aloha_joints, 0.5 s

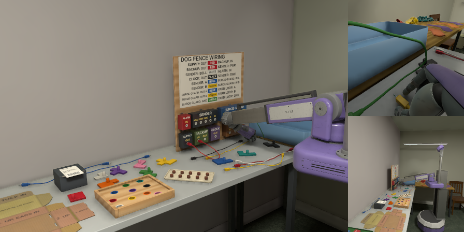R joints 23 75 270 -47 -92 165, 638 -438 19, 14 -60 -79, -98 -20 -2, 10, tips 15 27 122, 15 68 123, 7 36 87, -8 31 78, -18 32 70. Torso joints 686. Base. Camera -271 1321 626, 64 -73 -22, -75 -66 -3
[0.403, 1.308, 0.270, -0.828, -1.600, 2.875, 0.10, 0.015, 0.027, 0.122, 0.015, 0.068, 0.123, 0.007, 0.036, 0.087, -0.008, 0.031, 0.078, -0.018, 0.032, 0.070, 0.686, 0.000, 0.000, 0.000]

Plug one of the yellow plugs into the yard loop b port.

[0.403, 1.302, 0.271, -0.828, -1.595, 2.880, 0.03, 0.015, 0.032, 0.122, 0.015, 0.062, 0.122, 0.007, 0.036, 0.087, -0.008, 0.031, 0.078, -0.018, 0.033, 0.071, 0.686, 0.000, 0.000, 0.000]
